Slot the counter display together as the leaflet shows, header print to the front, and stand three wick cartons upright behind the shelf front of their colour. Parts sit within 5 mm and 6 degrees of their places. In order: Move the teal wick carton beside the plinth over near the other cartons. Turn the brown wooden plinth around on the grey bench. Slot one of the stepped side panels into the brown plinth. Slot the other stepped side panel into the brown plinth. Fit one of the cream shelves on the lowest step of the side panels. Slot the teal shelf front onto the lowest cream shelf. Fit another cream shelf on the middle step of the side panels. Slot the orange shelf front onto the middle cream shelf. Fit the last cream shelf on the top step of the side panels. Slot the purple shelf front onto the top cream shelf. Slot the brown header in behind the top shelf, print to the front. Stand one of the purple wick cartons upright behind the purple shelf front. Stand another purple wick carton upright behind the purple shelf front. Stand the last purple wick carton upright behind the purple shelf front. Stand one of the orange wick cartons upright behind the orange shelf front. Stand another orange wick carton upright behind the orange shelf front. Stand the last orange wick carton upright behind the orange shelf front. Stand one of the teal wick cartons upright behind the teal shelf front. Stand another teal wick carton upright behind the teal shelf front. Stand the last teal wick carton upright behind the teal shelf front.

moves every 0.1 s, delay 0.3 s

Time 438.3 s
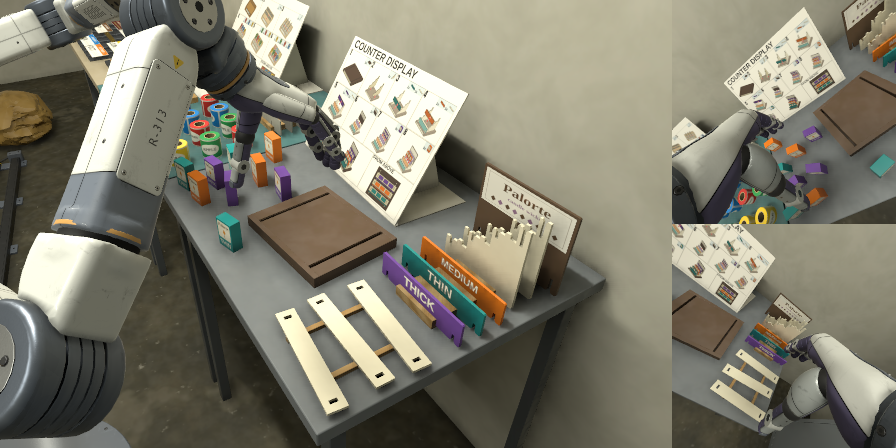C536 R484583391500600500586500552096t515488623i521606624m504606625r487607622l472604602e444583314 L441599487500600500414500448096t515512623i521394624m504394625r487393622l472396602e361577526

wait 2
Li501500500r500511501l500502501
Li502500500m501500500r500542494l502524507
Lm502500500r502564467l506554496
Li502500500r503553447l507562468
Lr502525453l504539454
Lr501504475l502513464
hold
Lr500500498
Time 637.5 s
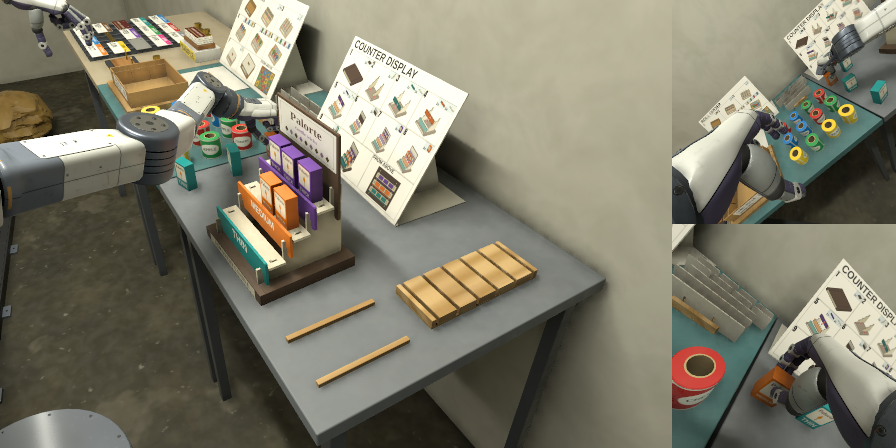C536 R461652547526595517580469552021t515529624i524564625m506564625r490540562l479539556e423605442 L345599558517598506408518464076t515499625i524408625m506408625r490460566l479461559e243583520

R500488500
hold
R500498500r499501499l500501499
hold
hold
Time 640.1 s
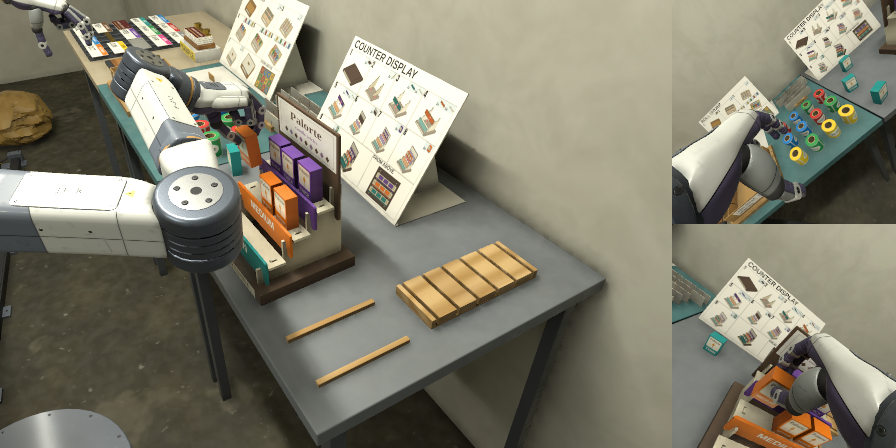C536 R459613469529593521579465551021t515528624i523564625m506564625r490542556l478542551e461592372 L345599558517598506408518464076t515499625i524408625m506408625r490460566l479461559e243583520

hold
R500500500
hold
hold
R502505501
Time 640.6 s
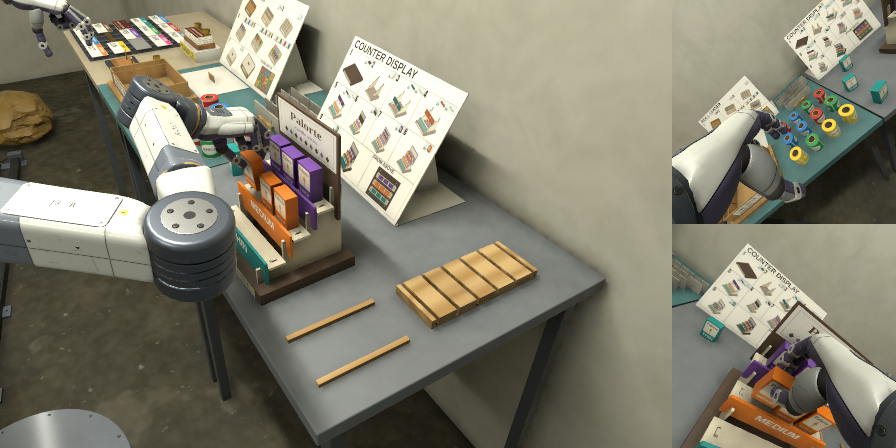C536 R461621465529594521579465551021t515528624i523564625m506564625r490542556l478542551e460594365 L345599558517598506408518464076t515499625i524408625m506408625r490460566l479461559e243583520

R503509502499500500500
R503512501
R501513501
R500511500
R500508500
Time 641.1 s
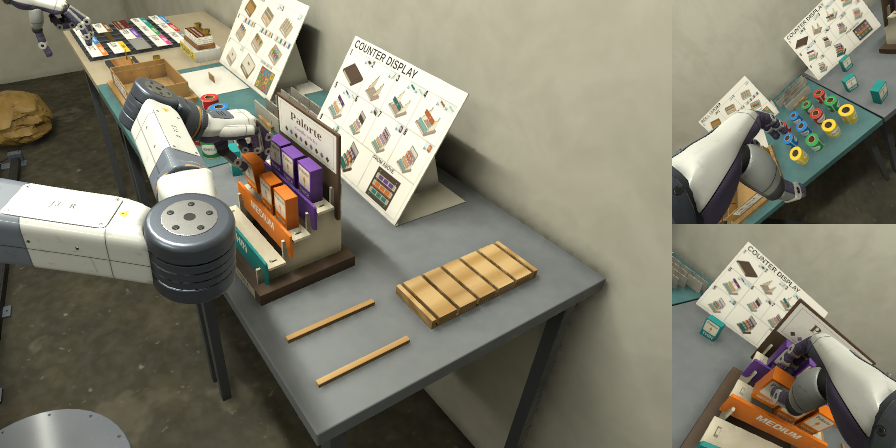C536 R461623465528594520579465551021t515528624i523564625m506564625r490542556l478542551e460595365 L345599558517598506408518464076t515499625i524408625m506408625r490460566l479461559e243583520

hold
hold
hold
Rt500505499i500497499m500497499
R500501500t500499500i500499500m500499500
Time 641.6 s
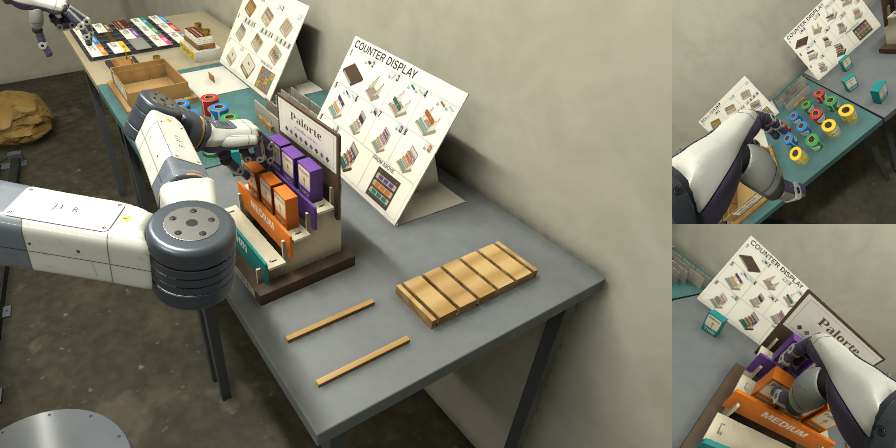C536 R462627465529594520579465551020t515529624i523564625m506564625r490542556l478542551e460597365 L345599558517598506408518464076t515499625i524408625m506408625r490460566l479461559e243583520

Rt500498500i500502500m500502500
Rt500498500i500503500m500503500
hold
hold
R500497500i500501500m500501500r500499504l500499503
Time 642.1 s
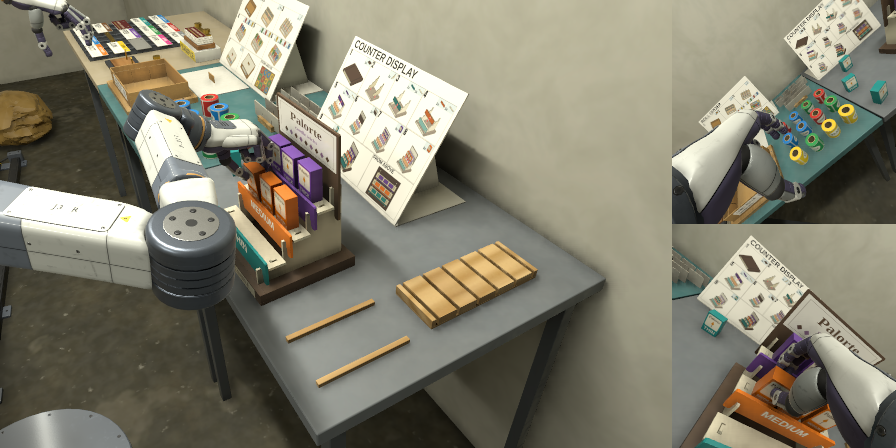C536 R462627465529594520579465551024t515526624i524565626m506565625r490542556l478542551e460597365 L345599558517598506408518464076t515499625i524408625m506408625r490460566l479461559e243583520

R500491500
R496484504t500496500i500505500m500505500r500497505l501498506
R488479512r500499505
R479486521500498500500r500500504l500500503
R469500530499495500500i500501500m500501500r500501503l500500502e501499538
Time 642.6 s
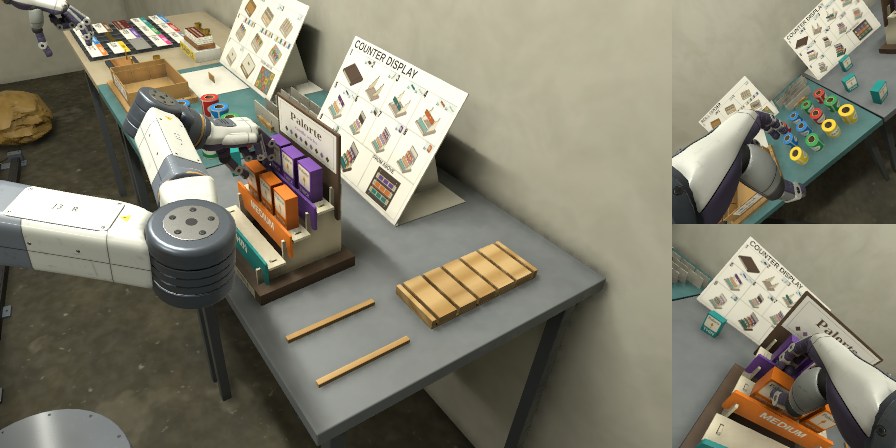C536 R462625465528594520579465551027t515526624i524568625m506568625r490541560l478541554e460597365 L345599558517598506408518464076t515499625i524408625m506408625r490460566l479461559e243583520

R464512534499493500500r500500502l500500502
R462517535499492501500r500500502
R462519535499491502500
R462519535499491501500l500499501e491510540
R462519535499492501500e489509540
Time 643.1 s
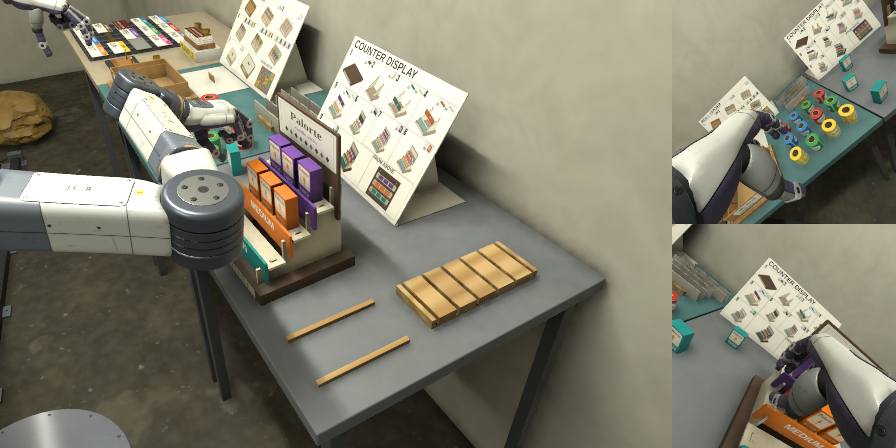C536 R448623478527594521575466557035t514522624i524572625m506572625r490540565l479540559e460596380 L345599558516598506408518464076t515499625i524408625m506408625r490460566l479461559e243583520

R463519535499494501500e486511541
R464521536500496501500e482513543
R465522537500497500500e479513543
R467521536e477512541
R470519533e476511537
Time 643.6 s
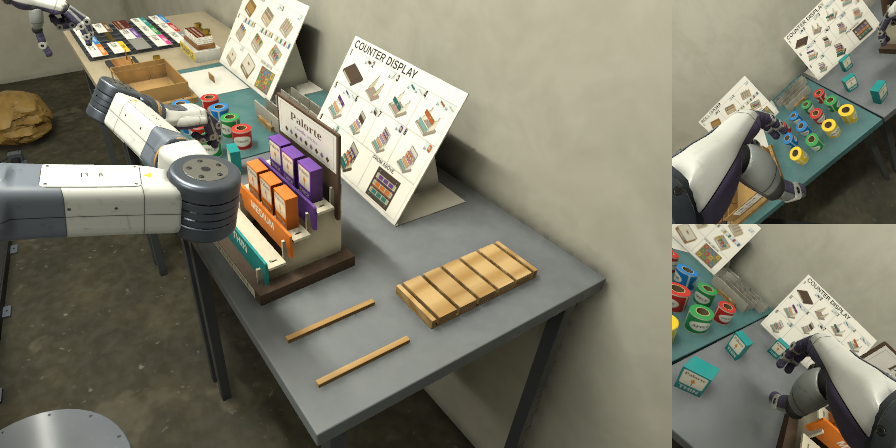C536 R429633495522595522568469567035t514522624i524572625m506572625r490540566l478539560e455602401 L345599558516598506408518464076t515499625i524408625m506408625r490460566l479461559e243583520

R476516527e479509529
R484511518
R491507510
R496502504
hold
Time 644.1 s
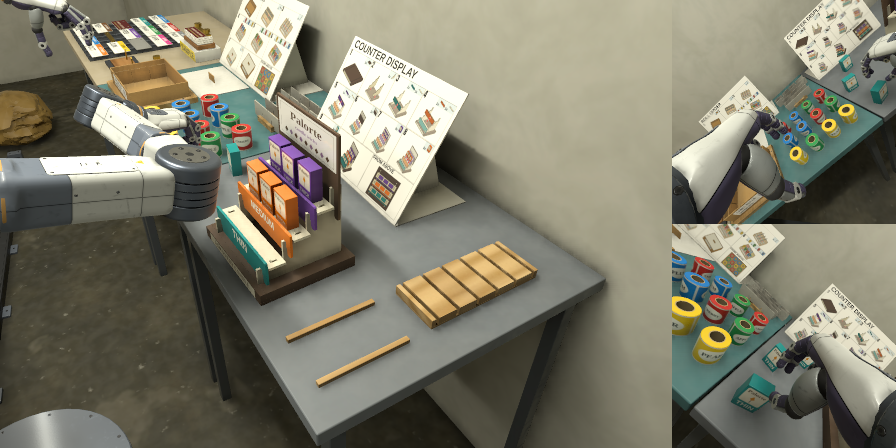C536 R415642511522595522566469568035t514522624i524572625m506572625r490540566l478539560e444607420 L345599558516598506408518464076t515499625i524408625m506408625r490460566l479461559e243583520

hold
hold
R500504501
R500508501
R499515502500500501500
R499519502
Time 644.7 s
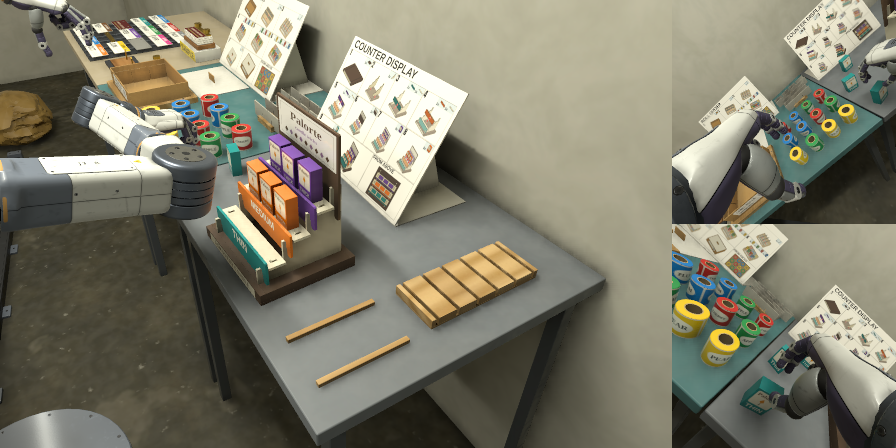C536 R413644513522595523566469568035t514522624i524572625m506572625r490540566l478539560e442608423 L345599558517598506408518464076t515499625i524408625m506408625r490460566l479461559e243583520

R500518501
R500512500t501504500i500495500m500495500
R501505499
R501502498t500504500i500495500m500495500
Rt500504500i500495500m500495500
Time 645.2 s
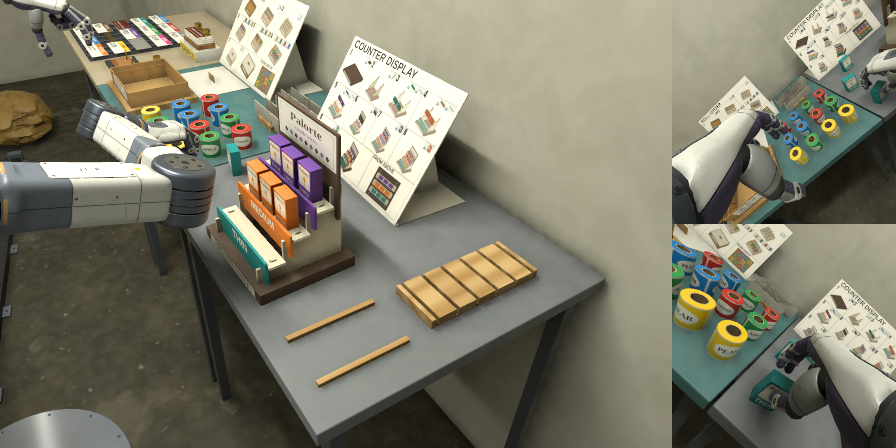C536 R413651514521595523566469568035t515522624i524572625m506572625r490540566l478539560e440612422 L345599558517598506408518464076t515499625i524408625m506408625r490460566l479461559e243583520

Ri500495500m500495500
Rt500504500i500495500m500495500
Rt500502499i500499499m500499499
R501500500t501507499i499498499m500498499r500500499l500501498
Rt501511497i499496498m500497498r500500497l501500497
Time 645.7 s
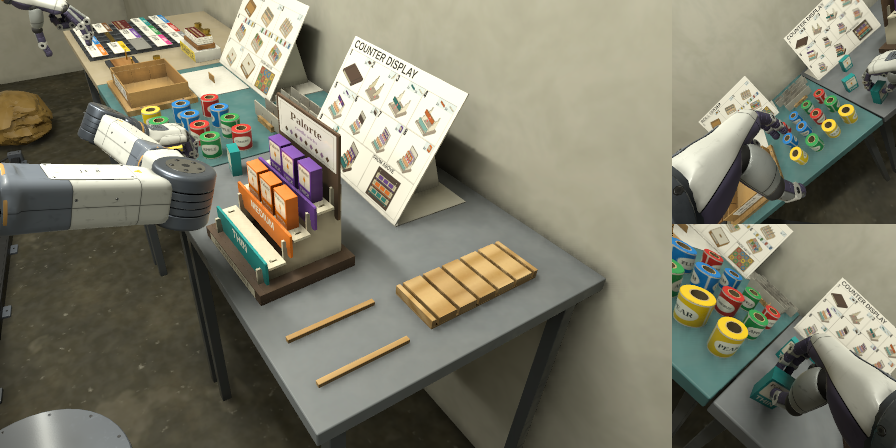C536 R413652514521595523566469568023t515527624i524564626m506565626r490540566l478539560e441613422 L345599558517598506408518464076t515499625i524408625m506408625r490460566l479461559e243583520

Rt501512497i499495499m500496498l501501497
Ri499494499m499494498r500500497l501501497
R500497500r500500497e502495501
R500493500r500500497l500500498
R500487500r500500497l500500498
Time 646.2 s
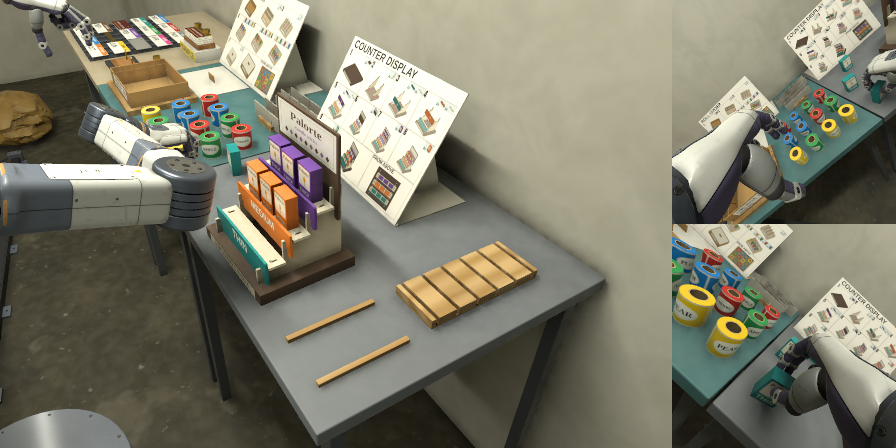C536 R413652514521595523566469568021t515528624i524564625m507564625r490540563l479539557e441613422 L345599558517598506408518464076t515499625i524408625m506408625r490460566l479461559e243583520

R500483500
R500484500r500501497l500501498
R500489500
R499494500
Rt500511497r499501498l500501498
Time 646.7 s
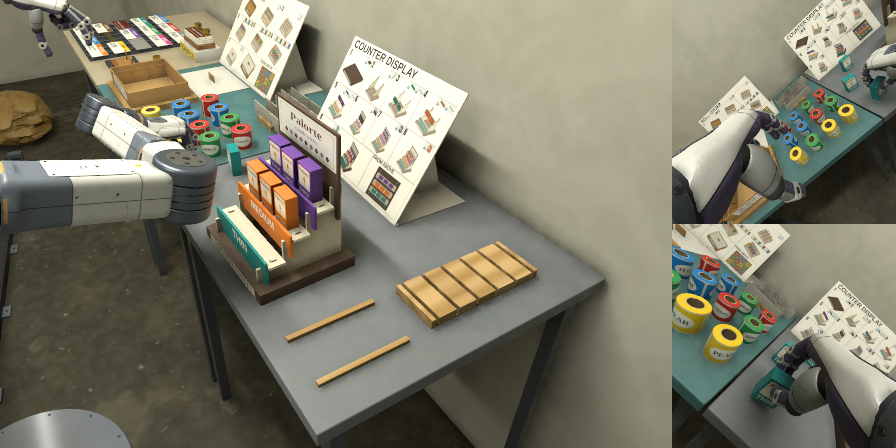C536 R413647514521595523566469568021t515528624i523564626m506563625r490540560l479540554e441610422 L345599558517598506408518464076t515499625i524408625m506408625r490460566l479461559e243583520

hold
hold
R503498495r500502499
R507496489
R514491477e516493479
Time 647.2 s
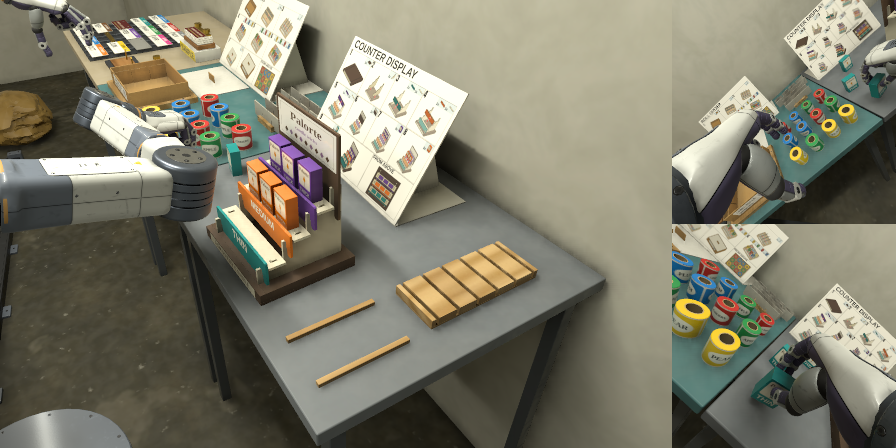C536 R413644514521595523566469568021t515528624i523564626m506563625r490541556l478542551e442609423 L345599558517598506408518464076t515499625i524408625m506408625r490460566l479461559e243583520

R520488467e522491469
R525485459e525490460
R527485456e524492454
R528483454500501500500e522489451
R528484454e518489450
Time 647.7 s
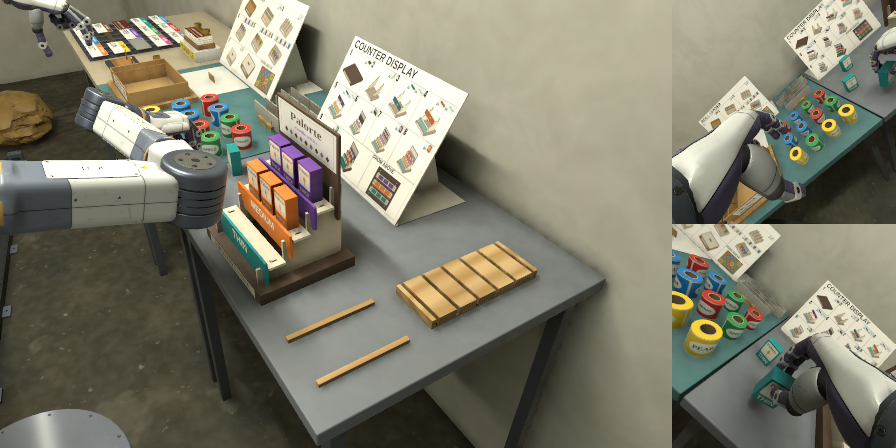C536 R418641505521595523566469568021t515528624i523563626m506563625r490543556l478542551e447607415 L345599558517598506408518464076t515499625i524408625m506408625r490460566l479461559e243583520

R528485455500502500500e515488449
R529485455500503500500e512489446
R529485454500504499500e509488444
R529485454500503499500e504486443
R529485455500503500500e500485441
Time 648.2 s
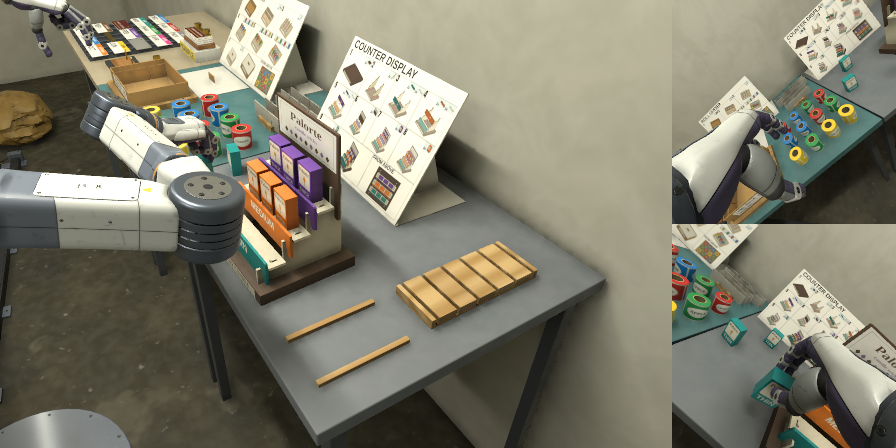C536 R433633481521595523568469566021t515528624i523563626m506563625r490543556l478542551e458602390 L345599558517598506408518464076t515499625i524408625m506408625r490460566l479461559e243583520

R530485454500503500500e495486437
R530487454501504499500e490486437
R530489454501505499500
R530494454501506500500m500496499
R530499456501507499500
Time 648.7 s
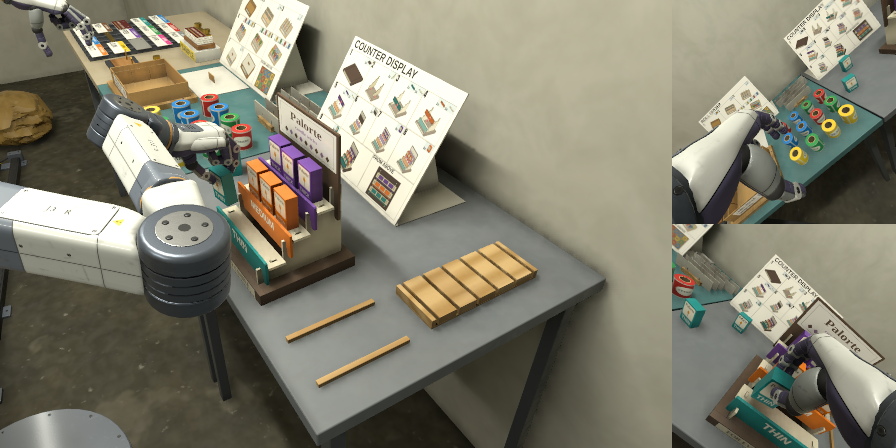C536 R448625457524595522571467562020t515528624i523563626m506563625r490543556l478542551e459595360 L345599558517598506408518464076t515499625i524408625m506408625r490460566l479461559e243583520

R527509464501506499500
R522517474501505499500
R515520486
R507517496
R502510501
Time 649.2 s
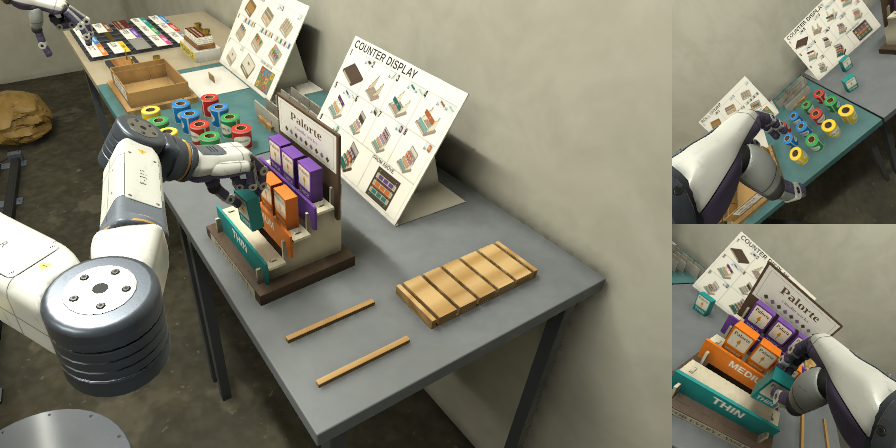C536 R462624438527594522576465555021t514528624i523564626m506564625r490543556l478542551e450590332 L345599558517598506408518464076t515499625i524408625m506408625r490460566l479461559e243583520

R500504501
hold
R500500500
hold
R501502501500501501500
R503505503499503501500
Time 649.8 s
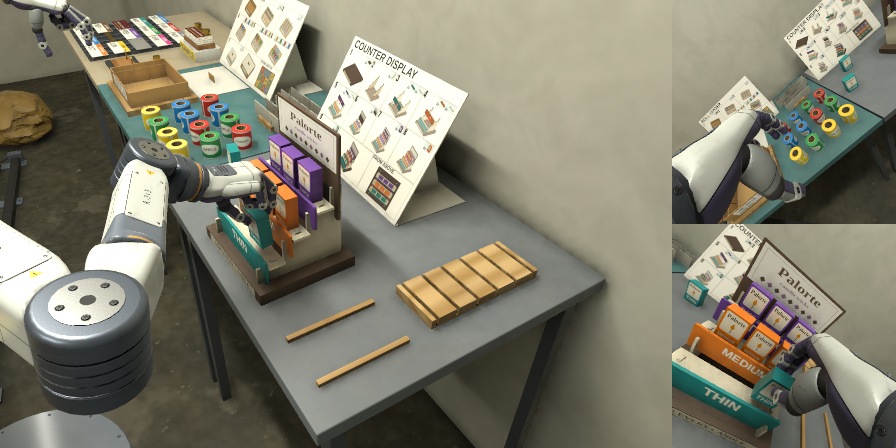C536 R466631434528594522577465553021t514528624i523564626m506564625r490543556l478542551e447591328 L345599558517598506408518464076t515499625i524408625m506408625r490460566l479461559e243583520

R503510503498503501500
R502513502
R501513501
R500510500500501500500
R500506500
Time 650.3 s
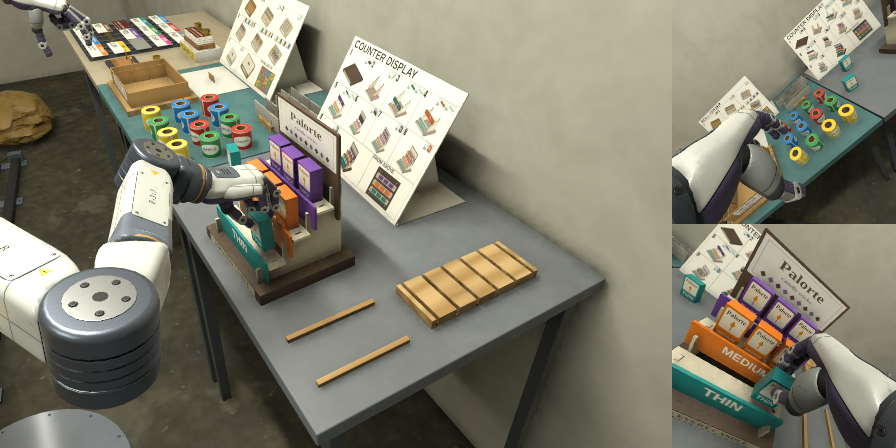C536 R467633435527594520579466551021t514528624i523564626m506564625r490543556l478542551e448592330 L345599558517598506408518464076t515499625i524408625m506408625r490460566l479461559e243583520

hold
R500501500
hold
hold
Rt500505499i500497499m500497499
Rt500499500i500499500m500499500
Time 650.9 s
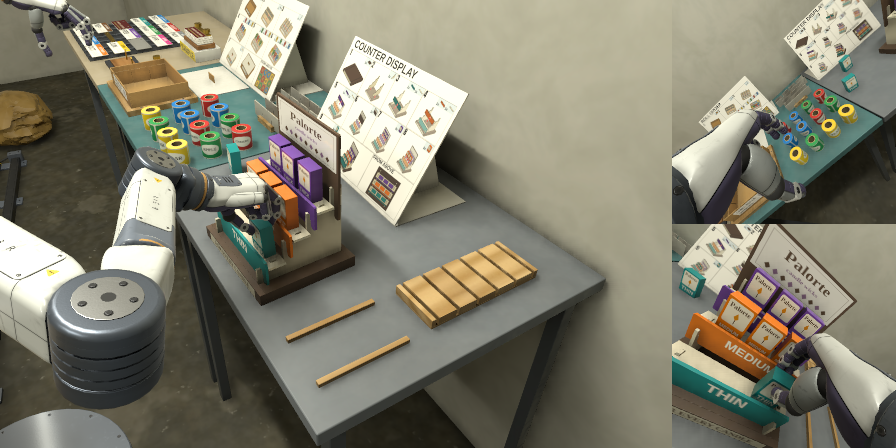C536 R467637435527594519580467550020t514528624i523564626m506564625r490543556l478542551e449593331 L345599558517598506408518464076t515499625i524408625m506408625r490460566l479461559e243583520

Rt500498500i500502500m500502500
Rt500498500i500503500m500503500
hold
Rt500499500
R500497500t500501500
R500490500
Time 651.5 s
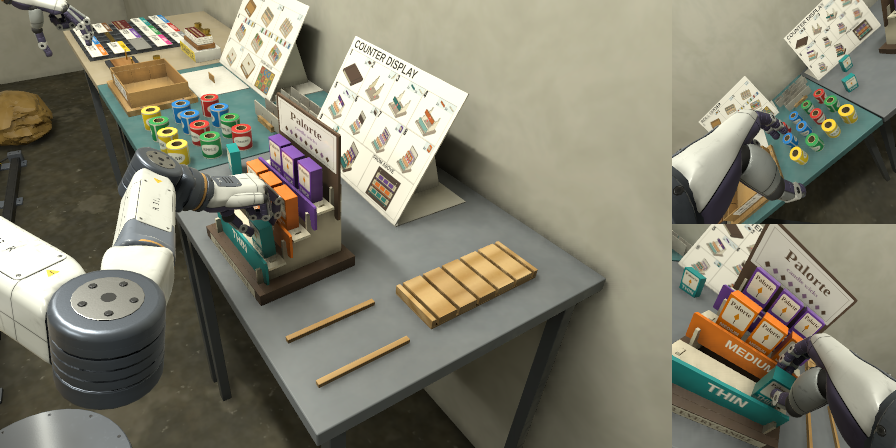C536 R467637435527594519580467550025t514526624i523566626m506566625r490543556l478542551e449593331 L345599558517598506408518464076t515499625i524408625m506408625r490460566l479461559e243583520

R498480503500502500500t500501500
R492469509500505501500e511493517
R485462518499508501500t500499500i500501500m500501500r500499502l500499501
R479461527498512501500r500498506l501498505
R476470536498512501500t501495500i500505500m500505500r500498504l500498504
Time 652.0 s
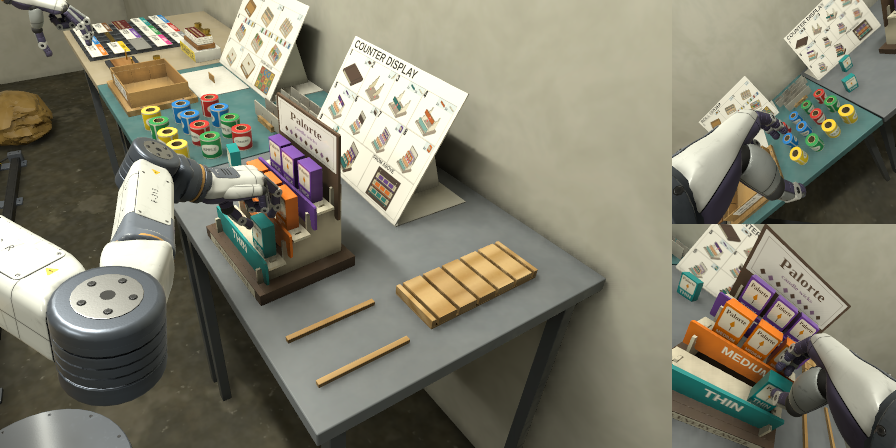C536 R466632436528594518581467549025t514527624i524567626m506567626r490543556l478542551e449593332 L345599558517598506408518464076t515499625i524408625m506408625r490460566l479461559e243583520

R476483544499509501500r500497504l501498504
R477497550499505500500r500498504l500499504e511503578
R480506552e503505571
R481512553e498506564
R482514553r500500502l501500502
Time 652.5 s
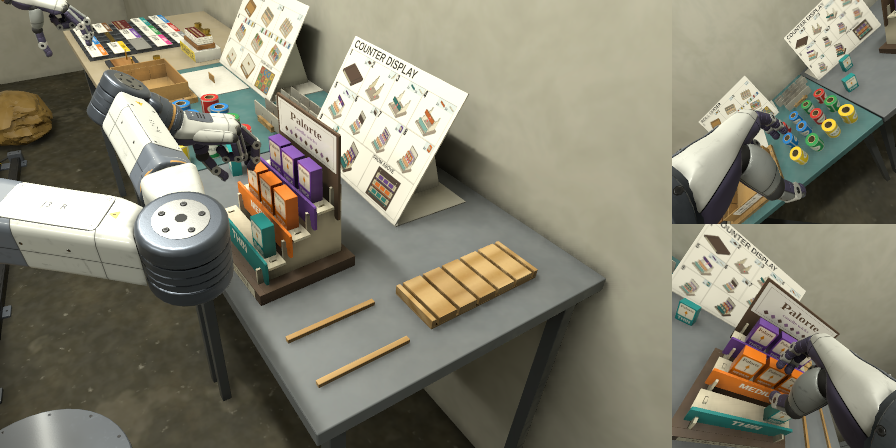C536 R456618452528595512588469535034t515523624i524571626m506572626r490540561l478539556e460592361 L345599558516598506408517464076t515499625i524408625m506408625r490460566l479461559e243583520

R484515552r500501501
R485516552r500501501
R487517553r500501501e484507548
R488518553e482506545
R490519552e480506542
